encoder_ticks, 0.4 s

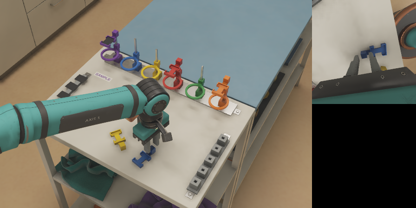R joints 5 -9 116 0 72 -104, 551 -41 36, 0 0 -100, -99 -15 0, 29. Camera 101 -671 1089, 40 54 -74, 80 -60 -1
2103,1949,3373,2051,2870,868,29

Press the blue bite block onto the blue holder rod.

2104,1951,3384,2051,2855,867,29
